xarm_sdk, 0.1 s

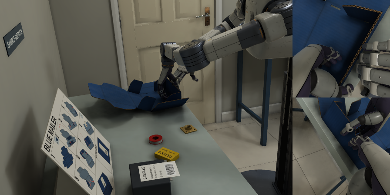R 387 -225 830, 8 8 -99, 72 69 11, 96, tips 15 -36 106, 21 129 107, 4 130 108, -12 131 105, -31 125 83. L 462 -128 842, -51 7 -86, -85 14 51, 59, tips 19 -25 125, 21 -99 125, 4 -99 125, -12 -99 121, -28 -99 105. Base. Camera 514 1348 1440, 6 -92 -39, -100 -2 -9
right.set_servo_cartesian([386.7, -224.6, 830.3, 173.7, -0.3, 133.8])
right.set_gripper_position(850)
right.move_thumb(14.7, -36.2, 105.9)
right.move_index(20.9, 129.4, 106.7)
right.move_middle(4.3, 130.4, 108.4)
right.move_ring(-12.4, 130.9, 104.5)
right.move_little(-30.8, 125.4, 82.9)
left.set_servo_cartesian([462.3, -128.3, 842.3, 149.3, -0.5, -99.1])
left.set_gripper_position(524)
left.move_thumb(19.1, -24.7, 124.7)
left.move_index(21.2, -99.0, 124.8)
left.move_middle(4.0, -98.7, 125.1)
left.move_ring(-12.5, -98.7, 121.3)
left.move_little(-28.1, -98.7, 105.4)
base.move(0.0, 0.0, 0.0)

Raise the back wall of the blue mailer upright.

right.set_servo_cartesian([388.6, -225.5, 829.3, 173.9, -0.4, 133.9])
right.move_thumb(14.7, -36.2, 105.8)
right.move_index(20.9, 129.3, 106.7)
right.move_ring(-12.5, 131.0, 104.5)
right.move_little(-31.6, 128.0, 78.4)
left.set_servo_cartesian([457.4, -124.5, 830.9, 146.6, 0.3, -99.2])
left.set_gripper_position(536)
left.move_thumb(19.1, -25.5, 124.6)
left.move_index(21.1, -101.3, 124.5)
left.move_middle(3.3, -101.3, 125.3)
left.move_ring(-12.5, -98.5, 121.4)
left.move_little(-28.1, -98.9, 105.5)
